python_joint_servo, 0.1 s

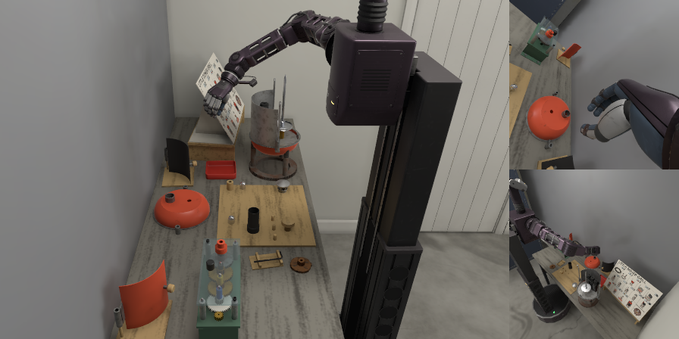R joints 50 85 -81 86 152 -39 -105, 424 -391 332, 26 8 -96, 50 84 21, 22, tips 13 22 105, 18 57 105, 4 57 105, -10 57 102, -23 58 92. Torso joints 923. Base. Camera 391 1040 983, -6 -85 -52, -100 6 3
arm.servo_j([0.874, 1.479, -1.413, 1.496, 2.647, -0.684, -1.839])
arm.gripper.move(0.022)
arm.move_thumb(0.013, 0.022, 0.105)
arm.move_index(0.018, 0.057, 0.105)
arm.move_middle(0.004, 0.057, 0.105)
arm.move_ring(-0.010, 0.057, 0.102)
arm.move_little(-0.023, 0.058, 0.092)
torso.move(0.923)
base.move(0.000, 0.000, 0.000)

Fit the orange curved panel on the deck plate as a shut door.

arm.servo_j([0.875, 1.479, -1.413, 1.497, 2.645, -0.683, -1.837])
arm.move_thumb(0.013, 0.023, 0.105)
arm.move_index(0.018, 0.056, 0.105)
arm.move_middle(0.003, 0.056, 0.105)
base.move(0.000, 0.000, 0.004)
